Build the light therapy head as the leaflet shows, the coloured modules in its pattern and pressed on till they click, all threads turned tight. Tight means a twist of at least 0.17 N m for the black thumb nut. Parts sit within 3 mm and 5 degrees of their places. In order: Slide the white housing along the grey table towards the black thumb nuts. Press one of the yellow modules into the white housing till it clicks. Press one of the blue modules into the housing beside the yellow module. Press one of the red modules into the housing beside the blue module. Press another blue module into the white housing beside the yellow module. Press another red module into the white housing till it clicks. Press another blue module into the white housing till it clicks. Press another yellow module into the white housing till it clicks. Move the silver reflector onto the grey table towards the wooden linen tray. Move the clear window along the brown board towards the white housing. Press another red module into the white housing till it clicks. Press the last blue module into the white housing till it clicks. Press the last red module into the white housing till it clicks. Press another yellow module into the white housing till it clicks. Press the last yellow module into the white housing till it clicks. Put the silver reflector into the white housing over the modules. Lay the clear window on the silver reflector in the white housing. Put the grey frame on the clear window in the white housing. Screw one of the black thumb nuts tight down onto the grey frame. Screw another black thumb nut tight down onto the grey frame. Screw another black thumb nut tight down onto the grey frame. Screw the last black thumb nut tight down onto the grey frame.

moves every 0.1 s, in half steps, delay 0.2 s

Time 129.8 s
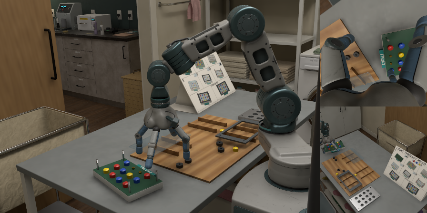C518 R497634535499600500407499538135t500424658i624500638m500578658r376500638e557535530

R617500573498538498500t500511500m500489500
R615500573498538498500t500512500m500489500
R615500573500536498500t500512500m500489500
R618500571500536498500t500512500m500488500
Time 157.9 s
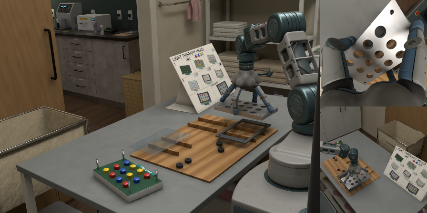C518 R579632626500600501430501429124t500429658i615500646m500572658r385500646e597543560

R395498413
R395500413498502502500
R395500413498504502500
R397500415
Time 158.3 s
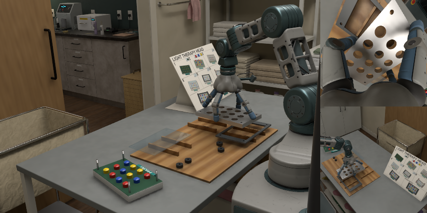C518 R557631608500600501428501431124t500429658i615500646m500572658r385500646e589537550

R397498415498504500500
R395498415
R395500413500502500500e454506484
R397500413500502500500
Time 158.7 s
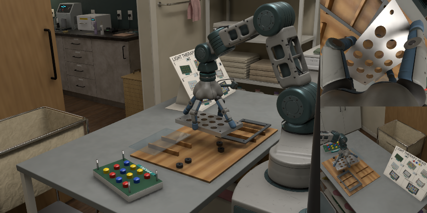C518 R535632590500600500425500433124t500429658i615500646m500572658r385500646e581535544

R399498414498504502500
R397498415498504502500
R397500415
R397500415500502502500
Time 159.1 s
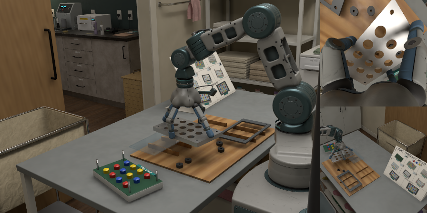C518 R514631572500600500423501436124t500429658i615500646m500572658r385500646e570535540

R395498415500504502500
R397498415500504500500
R397500415500504500500
R399500416
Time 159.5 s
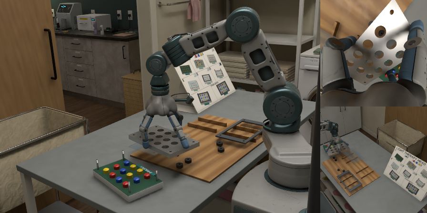C518 R492631554500600500422500438124t500429658i615500646m500572658r385500646e555537536

R410504423500502502500
R426510436500504502500e437528477
R450520459
R473524479
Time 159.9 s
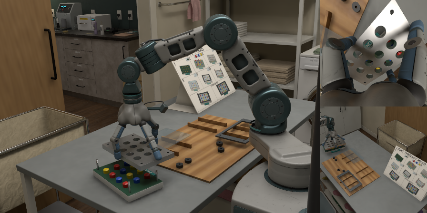C518 R471632536501600500420501440124t500429658i615500646m500572658r385500646e538541531

R489518494
hold
hold
hold
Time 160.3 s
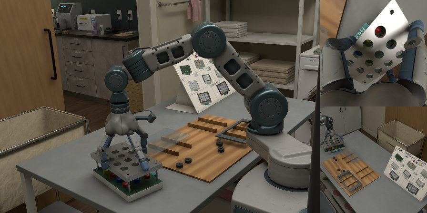C518 R463636530500600500419501441124t500429658i615500646m500572658r385500646e530545528

hold
R500502500
R502506500
R502510500
R500510500
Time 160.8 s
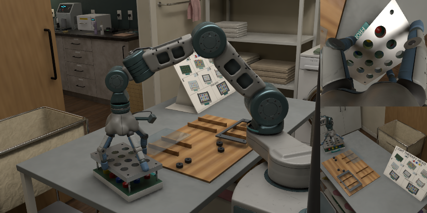C518 R463636530500600500419500441124t500429658i615500646m500572658r385500646e530545528

R500508500
R500508500
hold
hold
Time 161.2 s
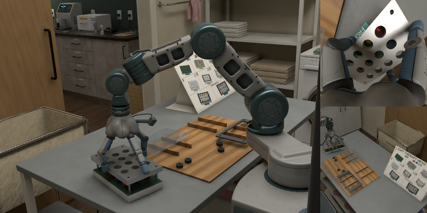C518 R463639530500600500419500441124t500429658i615500646m500572658r385500646e530546528

hold
R500502500
R500508500
R500510500
R502510500
